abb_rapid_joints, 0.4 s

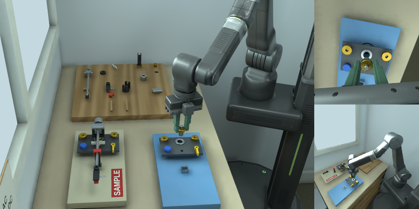R joints -70 40 77 0 62 126, 304 483 118, 0 0 -100, -82 -57 0, 25. Torso joints 462. Base. Camera 162 1512 888, 18 -81 -55, -97 -24 4
MoveAbsJ [-70.2,40.2,77.4,-0.2,62.4,125.6], vmax, fine, tool0;
g_MoveTo 24.8;
Set_torso [462.2];
Set_base [0.0,0.0,0.0];

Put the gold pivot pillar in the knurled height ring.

MoveAbsJ [-70.2,41.2,78.1,-0.2,60.7,125.7], vmax, fine, tool0;
g_MoveTo 0.5;
Set_base [-0.1,0.0,0.0];
